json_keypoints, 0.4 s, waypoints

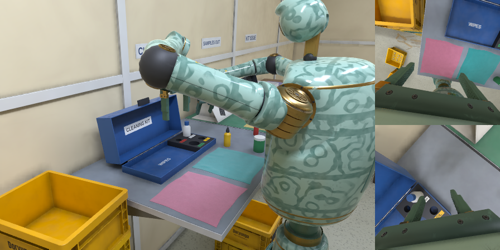R 597 -362 154, 36 -23 -91, -55 -83 -1, 63. L 413 166 311, 0 0 -100, 0 -100 0, 110. Base. Camera -111 943 587, 50 -80 -32, -85 -53 0
{"right": {"points": [554.8, -334.6, 262.5, 620.3, -327.8, 154.0, 574.5, -396.5, 153.5]}, "left": {"points": [413.2, 165.8, 430.8, 413.1, 100.6, 310.9, 412.9, 230.6, 310.7]}, "base": [0.0, 0.0, 0.000]}

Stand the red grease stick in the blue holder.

{"right": {"points": [452.0, -426.9, 254.5, 515.5, -421.3, 143.6, 459.3, -489.8, 143.4]}, "left": {"points": [413.1, 165.9, 430.9, 413.2, 100.8, 310.9, 412.9, 230.8, 310.8]}}
